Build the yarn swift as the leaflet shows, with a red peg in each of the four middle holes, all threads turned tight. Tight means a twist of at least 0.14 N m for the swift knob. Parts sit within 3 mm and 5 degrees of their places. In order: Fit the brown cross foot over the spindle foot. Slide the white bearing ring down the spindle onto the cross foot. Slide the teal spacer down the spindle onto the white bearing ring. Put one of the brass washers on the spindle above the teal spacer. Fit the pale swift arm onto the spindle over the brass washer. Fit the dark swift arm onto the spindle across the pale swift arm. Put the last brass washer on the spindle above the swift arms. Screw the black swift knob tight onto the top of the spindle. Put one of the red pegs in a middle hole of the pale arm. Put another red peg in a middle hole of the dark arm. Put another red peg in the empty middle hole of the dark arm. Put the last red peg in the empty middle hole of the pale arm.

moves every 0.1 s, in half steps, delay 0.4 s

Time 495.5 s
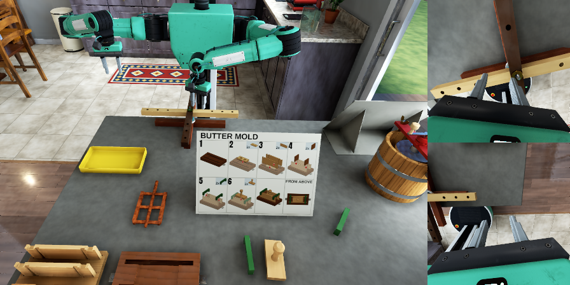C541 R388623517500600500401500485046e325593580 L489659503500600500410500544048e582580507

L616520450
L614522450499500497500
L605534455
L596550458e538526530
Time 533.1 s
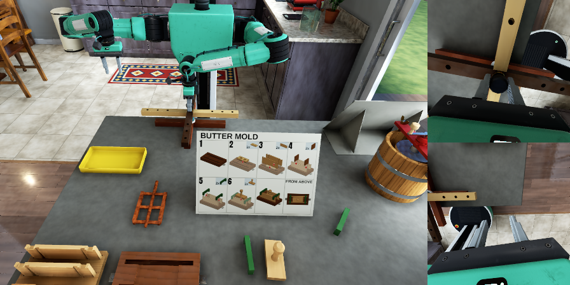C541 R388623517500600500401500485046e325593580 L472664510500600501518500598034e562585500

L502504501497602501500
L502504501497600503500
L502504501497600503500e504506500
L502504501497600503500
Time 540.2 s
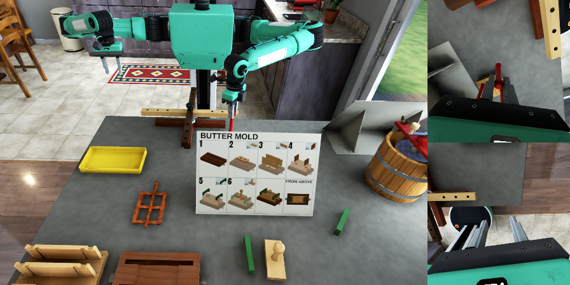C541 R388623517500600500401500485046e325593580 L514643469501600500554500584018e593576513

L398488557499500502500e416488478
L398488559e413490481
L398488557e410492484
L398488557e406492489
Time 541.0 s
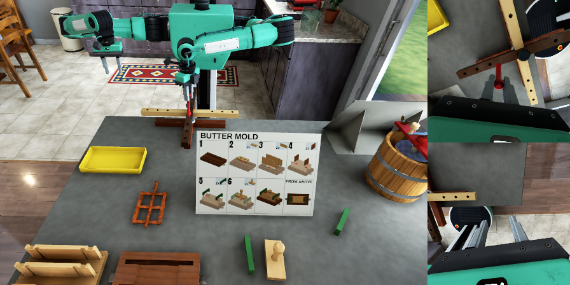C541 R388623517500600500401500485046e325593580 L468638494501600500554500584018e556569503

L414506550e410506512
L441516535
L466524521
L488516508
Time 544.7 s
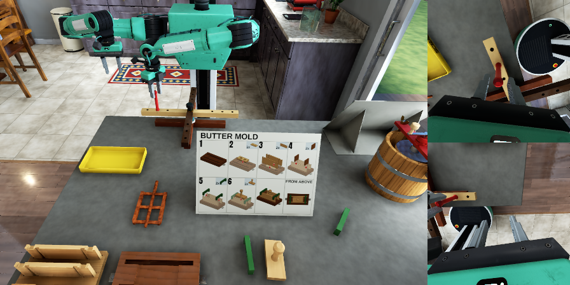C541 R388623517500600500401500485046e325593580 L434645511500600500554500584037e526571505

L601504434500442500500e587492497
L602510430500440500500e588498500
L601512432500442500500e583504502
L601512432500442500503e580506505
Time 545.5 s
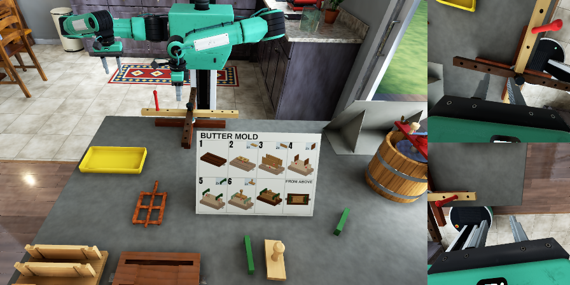C541 R388623517500600500401500485046e325593580 L469638487499600500485500599037e561565505

L601512432498442499500e553512512
L601512434499444497500e547514512
L601512434501444498500e541512511
L603512433500442500500e537514510
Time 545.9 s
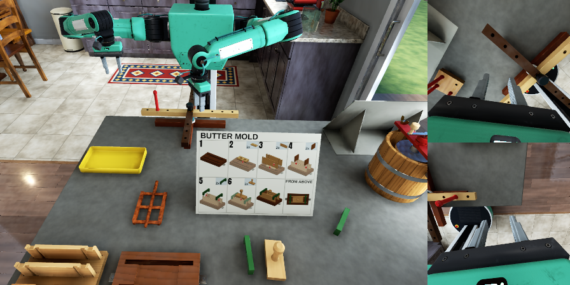C541 R388623517500600500401500485046e325593580 L491641471499600500443500582040e577567509

L603514433498442499500e533518509
L600516436498442499500e524518505
L594522440500446500500e516520502
L586528443500452500500e510526497
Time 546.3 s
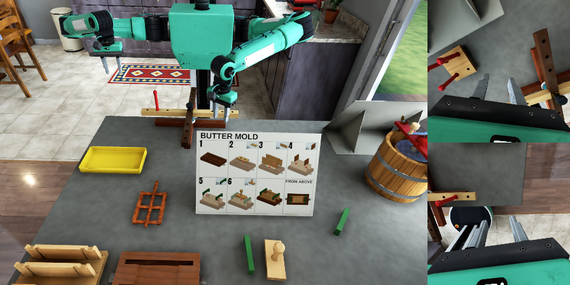C541 R388623517500600500401500485046e325593580 L513644456500600500413500550040e587569512

L558532460498468499500e504526495
L533532481498482499500e498520493
L515518495498492499500e498512495
hold
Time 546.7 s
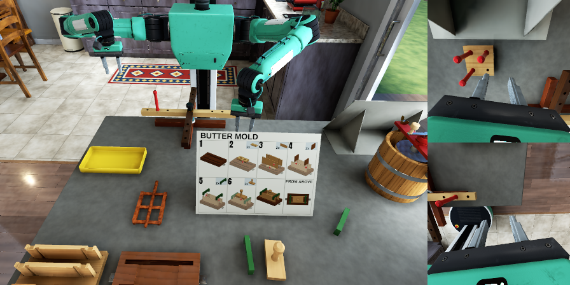C541 R388623517500600500401500485046e325593580 L535648442500600500400500509040e592574513

hold
hold
L499510504
L498522506502500501500
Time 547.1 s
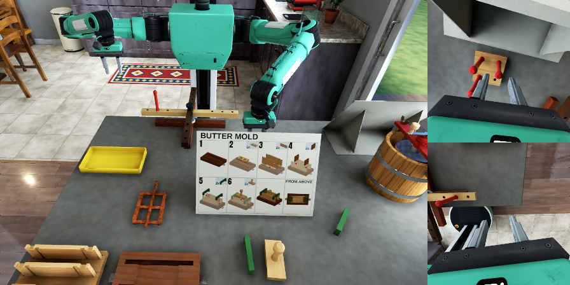C541 R388623517500600500401500485046e325593580 L541654437500600500400500496040e592576512

L500532504
L501536503
L501532503
L501526503498500499460
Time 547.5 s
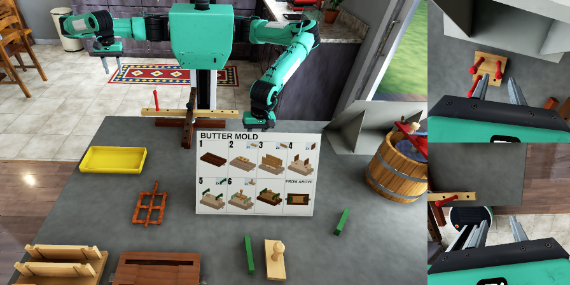C541 R388623517500600500401500485046e325593580 L541655437500600500400500496040e592578512

L501512503
L501502503
hold
hold
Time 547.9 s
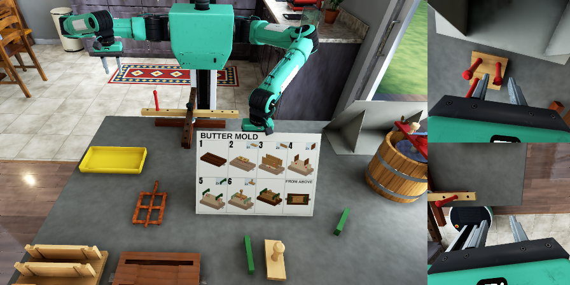C541 R388623517500600500401500485046e325593580 L541663437500600500400500496038e592581511

hold
L501478503500500500509
L500454504500502500500e498474506
L491426518500506500500e502460511
L479412539500514500500e512454520
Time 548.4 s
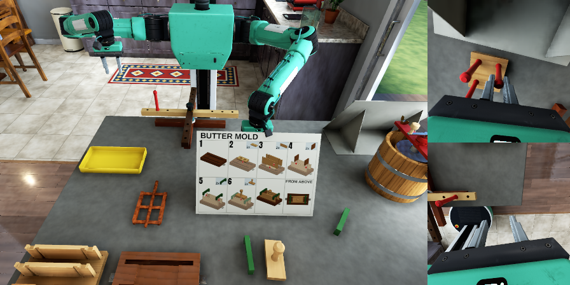C541 R388623517500600500401500485046e325593580 L541664437500600500400500496017e592582511

L462428569502526501500e515458521
L449454594502534501500e517466522
L441474604502538501500e514474518
L439484607502540501500e508480512
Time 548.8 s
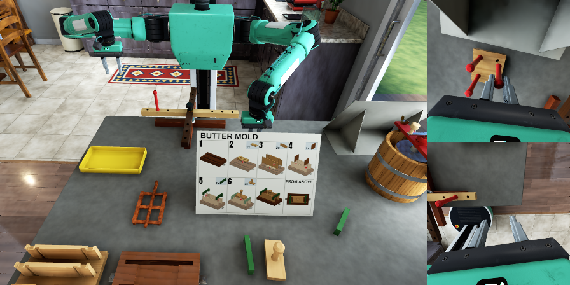C541 R388623517500600500401500485046e325593580 L538650442500600499400500501018e594573514

L439488607502540501500e502484507
L437488608501540503500e496484505
L437488608501540503500e489486500
L435490612502542501500e481486495
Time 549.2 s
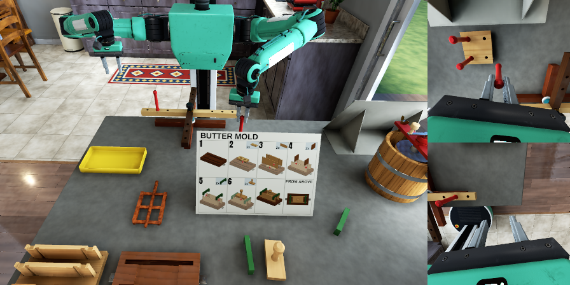C541 R388623517500600500401500485046e325593580 L526643463500600500404501529018e597566518

L437490613502542501500e473482492
L436488610502540501500e466482489
L437488608502540501500e458482486
L438490609501540503500e450482485
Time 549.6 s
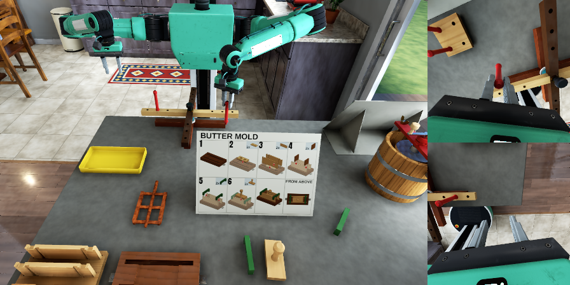C541 R388623517500600500401500485046e325593580 L512641487500600500418500557018e596562519

L438488611501540503500
L438488611499540502500
L436490610500542500500e420482480
L437492608502540501500e410482484
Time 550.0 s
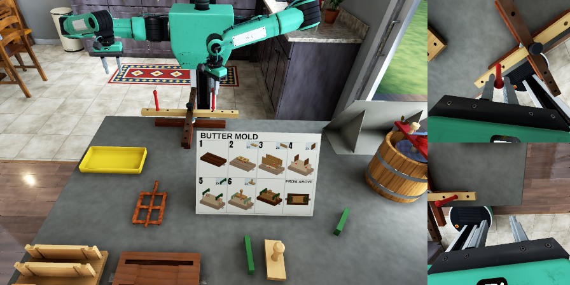C541 R388623517500600500401500485046e325593580 L498639511500600500439500580018e586557517

L439498607502538501500e405486485
L445506597501536503500e404494487
L462518569501526503500e425504488
L480526541502514501500e450512489
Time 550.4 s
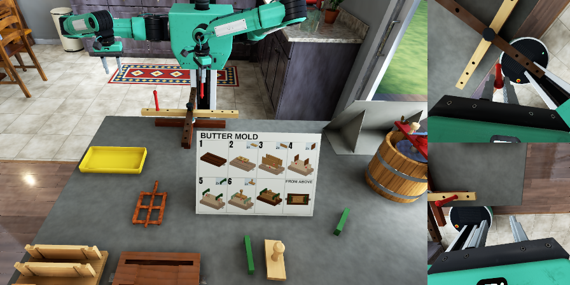C541 R388623517500600500401500485046e325593580 L484637534500600500467500594018e569552513

L492518521502506501500
hold
hold
hold
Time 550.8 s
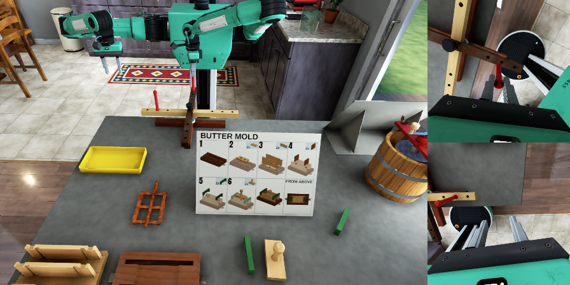C541 R388623517500600500401500485046e325593580 L475640550500600500486500599018e552551511

L501500503
L499504502
L500506500
L502508501
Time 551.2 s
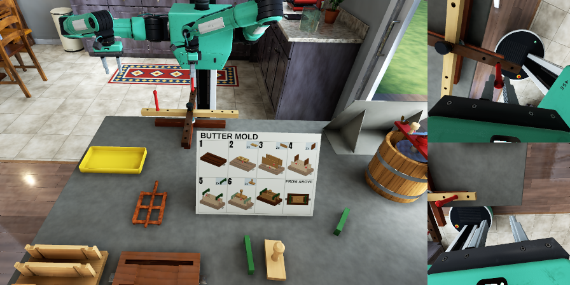C541 R388623517500600500401500485046e325593580 L474641550500600500487500599018e551552511

L501508503
L501508503
L502508501
L504508501
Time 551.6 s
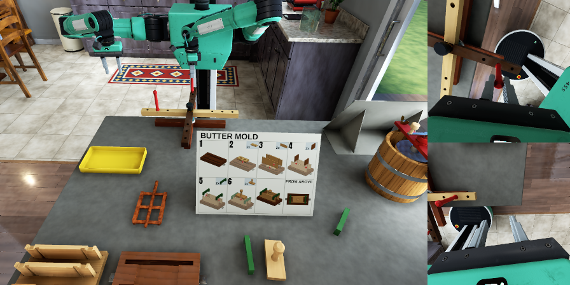C541 R388623517500600500401500485046e325593580 L474643550500600500487500599018e550553510

L503508503
L501508503
L501508503
L501510503
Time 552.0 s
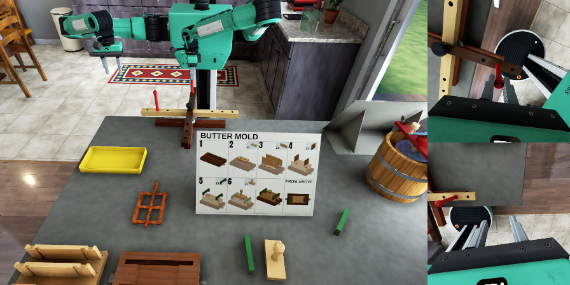C541 R388623517500600500401500485046e325593580 L474645550500600500487500599018e549554510

L501510503
L501508503
L504506501
L504504501
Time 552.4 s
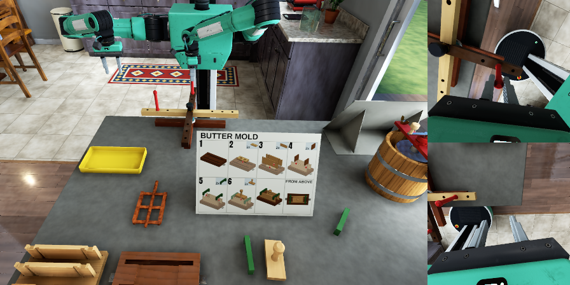C541 R388623517500600500401500485046e325593580 L474647550500600500487500599018e548555509

hold
hold
hold
L501498503500500500519
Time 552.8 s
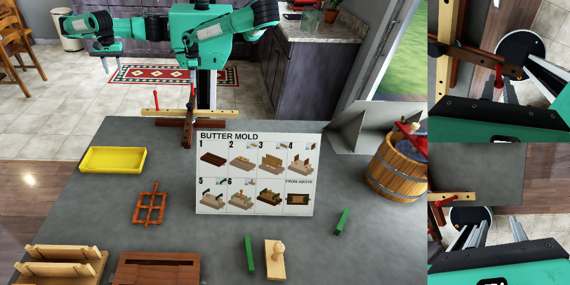C541 R388623517500600500401500485046e325593580 L474649550500600500487500599018e548556508

hold
hold
hold
L502488501
L502470501
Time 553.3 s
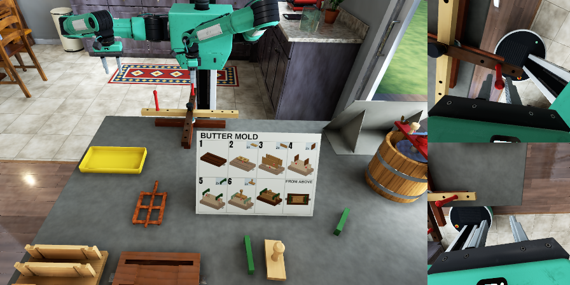C541 R388623517500600500401500485046e325593580 L474649550500600501487499599037e548556508

L512452492500498500500
L528440472500492500500e564474518
L548448448500484500500
L567474427500478500500
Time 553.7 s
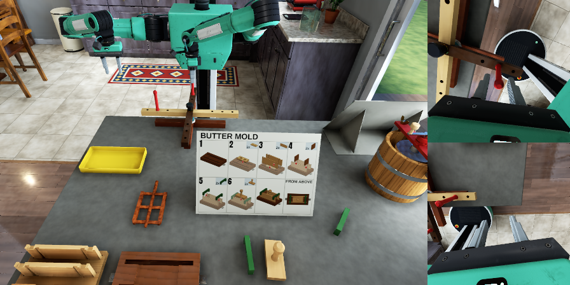C541 R388623517500600500401500485046e325593580 L474646550500600500487500599037e549555509

L576496414500476500500
L578510410498474499500
L578514410498474499500e592524523
L577512412499474497500e584522526
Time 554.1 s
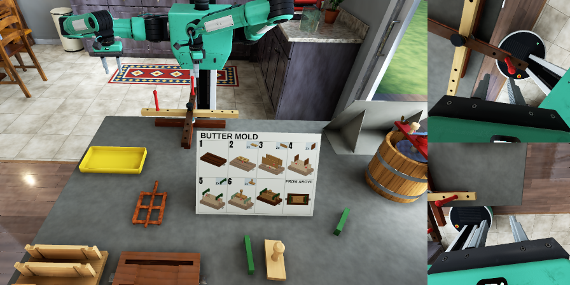C541 R388623517500600500401500485046e325593580 L483636539500600501476499597037e568552513

L577512412499474497503e576526525
L580514411498474499500e571528527
L580514411498474499500e561526526
L580514409498474499500e551526524
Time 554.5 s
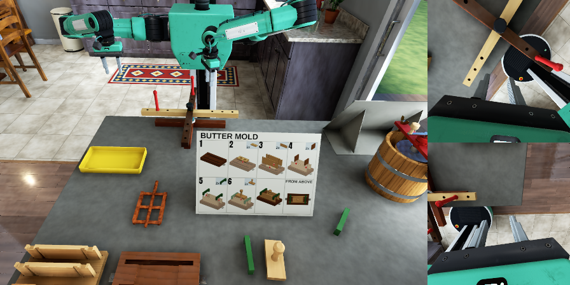C541 R388623517500600500401500486046e325593580 L500638519500600501457499590037e590558518

L577512412498474499500
L578512410499474497500
L578514410499474497500
L578514410498474499500
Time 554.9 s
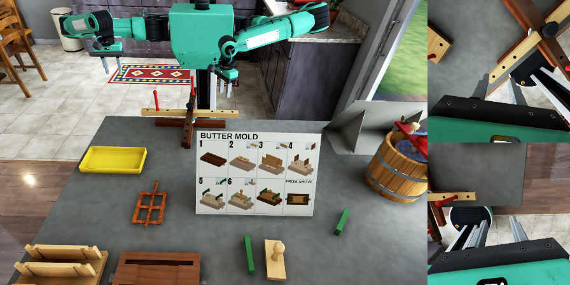C541 R388623517500600500401500485046e325593580 L517641499499600501440499580040e604564524

L577514412498474499500e513516505
L579514413498474499500e504512500
L574516415498476499500
L570524420499478497500
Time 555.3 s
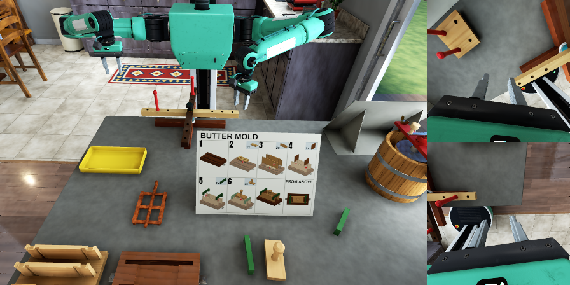C541 R388623517500600500401500485046e325593580 L534644479499600501426499567040e612570528

L554530437499482497500
L532534461498488499500
L514526482
L504510495498498499500
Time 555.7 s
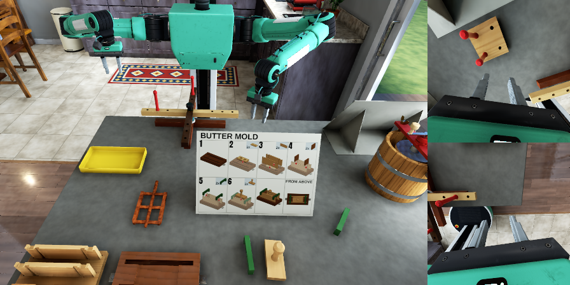C541 R388623517500600500401500485046e325593580 L551648461500600501414499552040e613574527

hold
L499498502498500499500
hold
L501504503
